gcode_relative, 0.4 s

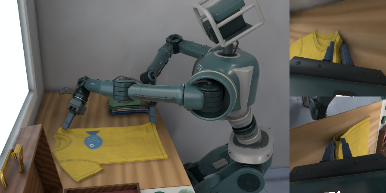R 312 53 37, -33 56 -76, -38 66 65, 21. L 642 244 34, 15 67 -73, 40 -72 -57, 20. Base. Camera -99 1280 716, 32 -86 -40, -94 -35 2

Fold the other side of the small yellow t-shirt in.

T1 G91 G1 X8.8 Y-15.5 Z13.1 A-3.0 B-1.8 C0.0 S24.1
T2 G91 G1 X1.3 Y-18.9 Z13.7 A-2.5 B-2.8 C-0.7 S24.5
